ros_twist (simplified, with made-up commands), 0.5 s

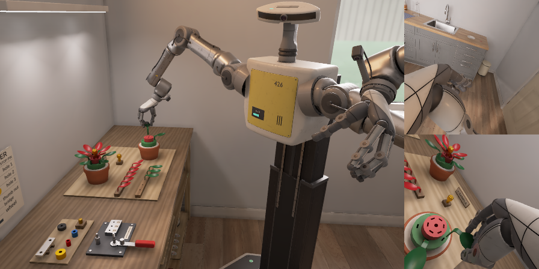R 215 -798 184, -3 -5 -100, 98 -20 -2, 16, tips 15 31 135, 26 78 136, 6 48 125, -12 67 132. L 457 450 547, 68 -37 -63, -37 -92 13, 104, tips 9 10 133, 25 -112 135, 6 -113 135, -11 -113 131. Base. Camera 986 729 785, -56 -74 -37, -80 60 2

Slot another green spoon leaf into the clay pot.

right_twist: {linear: {x: 0.000, y: -0.002, z: -0.045}, angular: {x: 0.00, y: -0.01, z: 0.01}}
right_gripper: {position: 0.001}
right_thumb: {thumb_x: 0.000, thumb_y: 0.000, thumb_z: 0.000}
right_index: {index_x: 0.000, index_y: 0.000, index_z: 0.000}
right_middle: {middle_x: 0.000, middle_y: 0.000, middle_z: 0.000}
right_ring: {ring_x: 0.000, ring_y: 0.000, ring_z: 0.000}
left_twist: {linear: {x: 0.000, y: -0.001, z: 0.000}, angular: {x: 0.00, y: 0.00, z: 0.00}}
left_gripper: {position: 0.104}
left_thumb: {thumb_x: 0.000, thumb_y: 0.000, thumb_z: 0.000}
left_index: {index_x: 0.000, index_y: 0.000, index_z: 0.000}
left_middle: {middle_x: 0.000, middle_y: 0.000, middle_z: 0.000}
left_ring: {ring_x: 0.000, ring_y: 0.000, ring_z: 0.000}
cmd_vel: {linear: {x: 0.000, y: 0.000}, angular: {z: 0.000}}
